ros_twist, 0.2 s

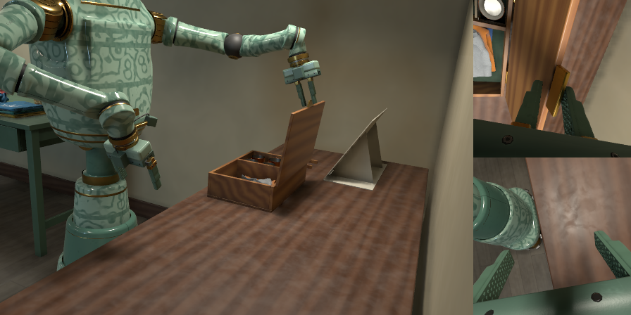R 365 -236 157, -2 44 -90, 100 -1 -3, 101. L 640 280 339, 36 -1 -93, 93 1 36, 25. Base. Camera 1009 -1023 516, -41 87 -28, 89 44 7

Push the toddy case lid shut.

right_twist: {linear: {x: 0.000, y: 0.000, z: 0.000}, angular: {x: 0.00, y: 0.00, z: 0.00}}
right_gripper: {position: 0.101}
left_twist: {linear: {x: -0.036, y: 0.001, z: 0.001}, angular: {x: 0.01, y: -0.10, z: 0.00}}
left_gripper: {position: 0.025}
cmd_vel: {linear: {x: 0.000, y: 0.000}, angular: {z: 0.00}}
